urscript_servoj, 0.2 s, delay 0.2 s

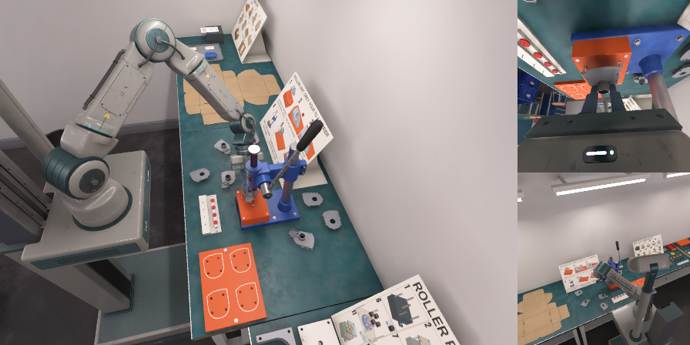R joints -47 53 -34 108 -17 43 126, 513 31 113, -1 -66 -75, 100 0 -1, 21. Torso joints 598. Camera 397 -526 888, 16 62 -77, 98 -22 2
servoj([-0.8232, 0.9245, -0.5881, 1.8782, -0.2943, 0.7488, 2.1918])
rq_move(206)
set_torso([0.598])

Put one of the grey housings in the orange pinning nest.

servoj([-0.7847, 0.9667, -0.5955, 1.8991, -0.3002, 0.6693, 2.1849])
rq_move(255)
